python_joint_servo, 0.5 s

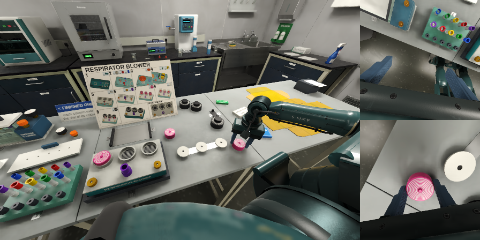R joints 112 100 -126 121 -101 79 72, 300 -439 26, 1 0 -100, 76 65 1, 53. L joints -7 114 18 104 116 -93 20, 373 424 265, 0 0 -100, 0 -100 0, 110. Torso joints 391. Base. Head -26 41. Camera 105 -37 477, 68 -33 -66, -43 -90 0
right.servo_j([1.955, 1.743, -2.199, 2.110, -1.758, 1.384, 1.262])
right.gripper.move(0.053)
left.servo_j([-0.124, 1.997, 0.314, 1.809, 2.024, -1.630, 0.345])
left.gripper.move(0.110)
torso.move(0.391)
base.move(0.000, 0.000, 0.000)
head.move(-0.449, 0.720)

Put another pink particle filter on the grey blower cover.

right.servo_j([1.985, 1.725, -2.103, 2.163, -1.693, 1.497, 1.316])
right.gripper.move(0.047)
left.servo_j([-0.126, 1.997, 0.315, 1.808, 2.024, -1.629, 0.344])
head.move(-0.448, 0.720)
